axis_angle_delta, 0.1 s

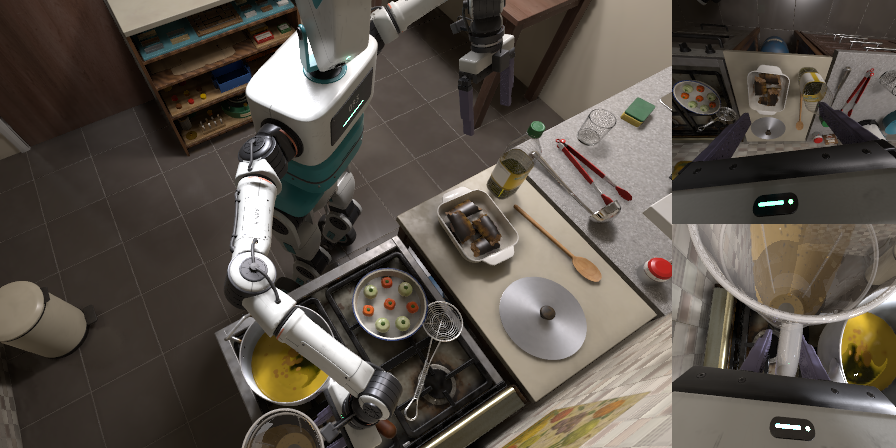R 445 -645 992, -24 -38 -89, -83 55 -1, 45. L 439 135 1231, 36 -11 -93, 31 95 0, 128. Base. Camera 492 -654 1978, -25 41 -88, 86 51 -1

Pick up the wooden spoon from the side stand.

right position: 0.0 0.0 0.0; rotation: -0.48 -0.73 -0.49 0.1
left position: 0.0 0.0 0.0
base: 0.0 0.0 0.0
